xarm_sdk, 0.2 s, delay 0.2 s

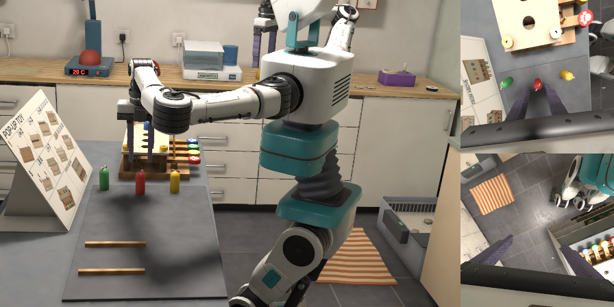R 345 -371 312, 0 0 -100, 0 100 0, 128. L 408 327 120, 0 0 -100, -85 -52 0, 42. Base. Camera -463 1535 693, 41 -84 -35, -89 -46 7
right.set_servo_cartesian([345.5, -371.4, 312.0, 179.9, 0.0, -180.0])
right.set_gripper_position(850)
left.set_servo_cartesian([407.7, 327.4, 120.3, -179.9, -0.3, -58.7])
left.set_gripper_position(277)
base.move(0.0, 0.0, 0.0)

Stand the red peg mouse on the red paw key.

right.set_servo_cartesian([345.8, -371.8, 311.7, 180.0, 0.0, -180.0])
left.set_servo_cartesian([404.3, 332.9, 118.9, -180.2, 0.0, -56.8])
